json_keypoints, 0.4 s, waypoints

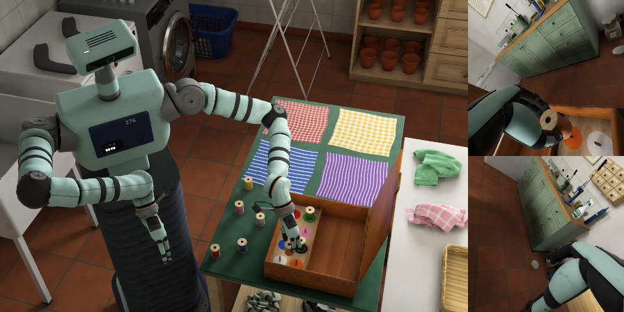R 404 5 270, 0 0 -100, 100 0 0, 81, tips 13 -10 103, 18 89 104, 3 90 105. L 474 390 145, 0 0 -100, -99 -13 0, 24, tips 13 -21 104, 18 -59 105, 3 -56 105. Base. Camera 1386 -110 1550, -68 25 -69, 39 92 -5
{"right": {"points": [404.3, 4.8, 390.2, 353.8, 4.5, 270.3, 454.4, 4.6, 270.1], "thumb": [12.6, -10.4, 103.3], "index": [17.8, 89.0, 104.3], "middle": [3.4, 89.6, 105.3]}, "left": {"points": [474.5, 390.8, 265.5, 452.3, 387.4, 145.5, 496.0, 393.2, 145.4], "thumb": [13.2, -20.9, 104.3], "index": [17.6, -59.0, 105.4], "middle": [3.3, -56.3, 104.8]}, "base": [0.0, 0.0, 0.000]}

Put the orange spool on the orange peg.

{"right": {"points": [404.3, 4.6, 390.1, 353.9, 4.4, 270.2, 454.5, 4.5, 270.1]}, "left": {"points": [481.6, 411.0, 238.1, 467.5, 408.3, 118.1, 496.1, 414.1, 118.2], "thumb": [14.3, -31.2, 102.1], "index": [17.2, -51.4, 103.6], "middle": [4.0, -54.3, 104.2]}}
